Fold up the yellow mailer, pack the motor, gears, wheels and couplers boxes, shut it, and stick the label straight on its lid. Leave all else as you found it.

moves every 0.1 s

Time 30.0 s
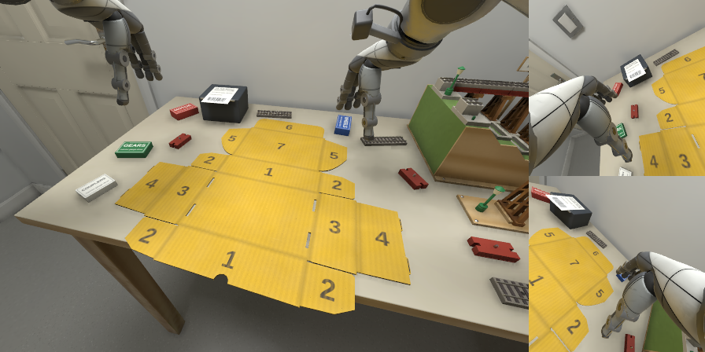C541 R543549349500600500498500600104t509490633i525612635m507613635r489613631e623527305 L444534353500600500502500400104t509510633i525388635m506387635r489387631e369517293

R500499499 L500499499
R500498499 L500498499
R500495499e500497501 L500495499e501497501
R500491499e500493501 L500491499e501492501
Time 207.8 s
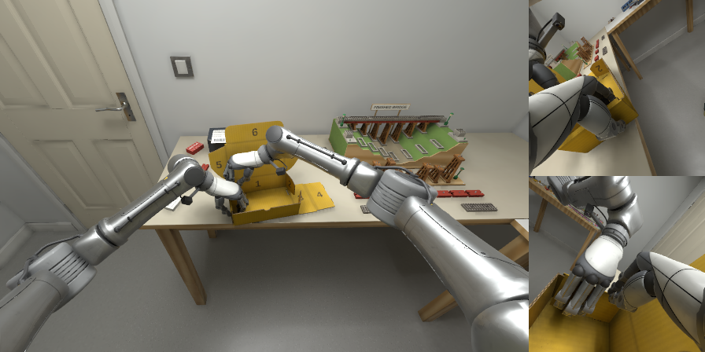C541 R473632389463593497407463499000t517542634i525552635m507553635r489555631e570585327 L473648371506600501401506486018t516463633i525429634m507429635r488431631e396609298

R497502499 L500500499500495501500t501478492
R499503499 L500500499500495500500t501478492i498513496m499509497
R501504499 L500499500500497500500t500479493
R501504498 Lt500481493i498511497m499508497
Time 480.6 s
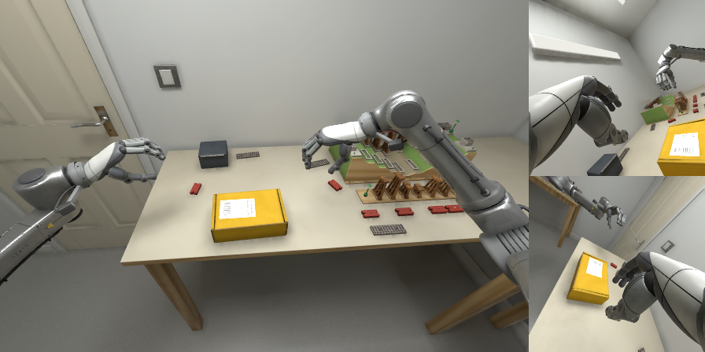C541 R539597370480598505405479522049t513518634i525583635m507584635r489584631e619591301 L426594367573557539456582462049t513482634i525417635m507417635r489416631e360601258

hold
hold
hold
hold
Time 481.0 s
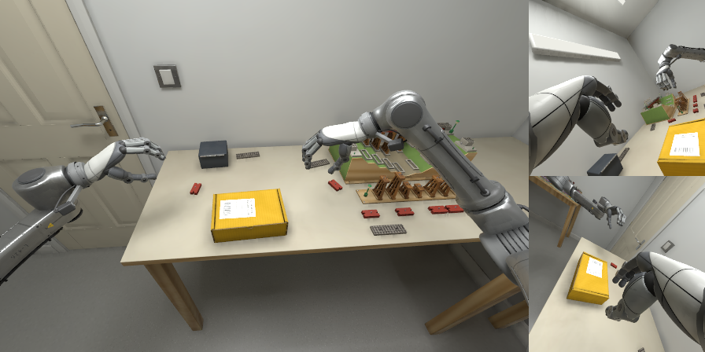C541 R539597370480598505405479522049t513518634i525583635m507584635r489584631e619591301 L426594367573557539456582462049t513482634i525417635m507417635r489416631e360601258

hold
hold
hold
hold
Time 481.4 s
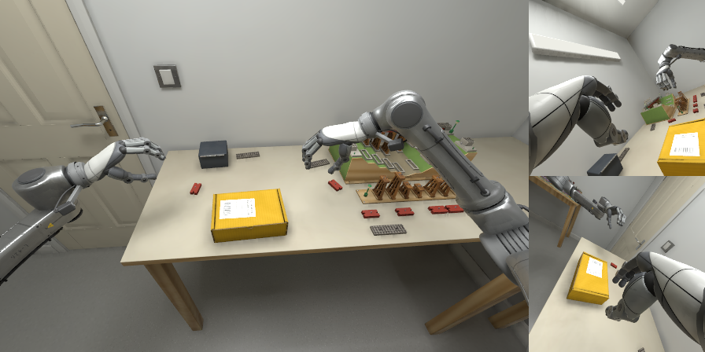C541 R539597370480598505405479522049t513518634i525583635m507584635r489584631e619591301 L426594367573557539456582462049t513482634i525417635m507417635r489416631e360601258

done
